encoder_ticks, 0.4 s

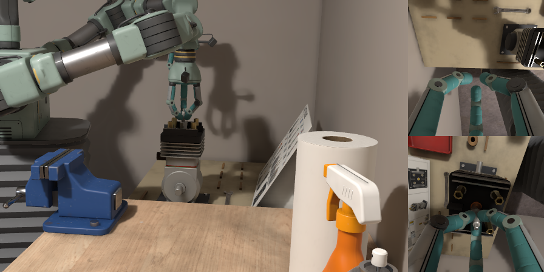R joints 111 8 -94 85 -105 111 76, 483 25 264, 0 0 -100, -81 59 0, 4, tips 0 -10 145, 9 5 145, -8 5 144. L joints 129 36 -111 86 -100 118 -67, 507 236 350, 1 1 -100, 29 -96 -1, 14, tips 0 15 146, 13 -8 146, -13 -8 146. Torso joints 295. Base. Camera 314 -1334 494, 16 97 -21, 99 -16 3
3310,2142,978,3012,849,3309,2912,4,0,-10,145,9,5,145,-8,5,144,3515,2461,785,3030,906,3390,1281,14,0,15,146,13,-8,146,-13,-8,146,295,0,0,2048

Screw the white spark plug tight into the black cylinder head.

3286,2143,1021,3011,795,3361,3565,20,0,12,130,-19,-10,122,18,-12,121,3516,2462,785,3031,906,3390,1282,15,0,16,147,14,-8,146,-13,-7,146,295,0,0,2048
